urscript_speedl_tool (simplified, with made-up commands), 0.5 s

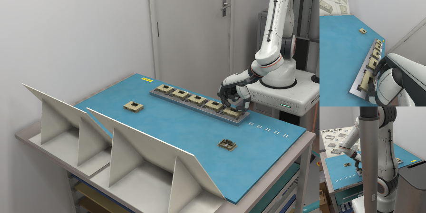R 247 859 1442, -1 100 1, -69 -1 72, 15, tips 24 41 155, 24 92 157, 9 62 106, -14 57 94, -30 55 85. Base. Camera 904, -4 50 87, 100 7 0

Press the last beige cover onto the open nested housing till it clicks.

speedl(in_tool([0.000, -0.001, 0.008, 0.00, 0.00, 0.00]), a=5)
rq_move(232)
set_thumb([0.000, 0.008, 0.001])
set_index([0.001, -0.005, 0.001])
set_middle([0.000, 0.000, 0.000])
set_ring([0.000, 0.000, 0.000])
set_little([0.000, 0.000, 0.000])
set_base([0.000, 0.000, 0.000])
